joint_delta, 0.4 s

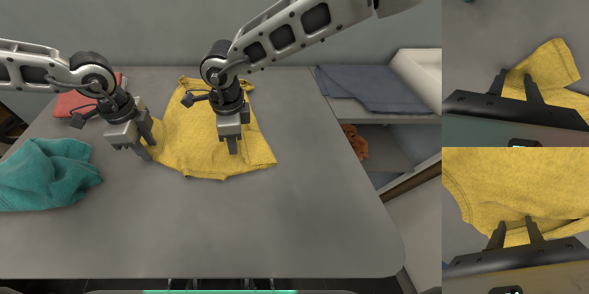R joints 115 3 -129 95 -65 61 -15, 410 -30 804, 0 -14 -99, 100 1 0, 41. L joints 110 48 -126 115 -82 59 150, 394 184 796, 0 -14 -99, 100 0 0, 38. Torso joints 306. Base. Head 0 53. Camera 114 0 1171, 61 0 -80, 0 -100 0

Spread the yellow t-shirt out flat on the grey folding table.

R500500500499500500499500 L495496501492500498496493 B500500500 E500500
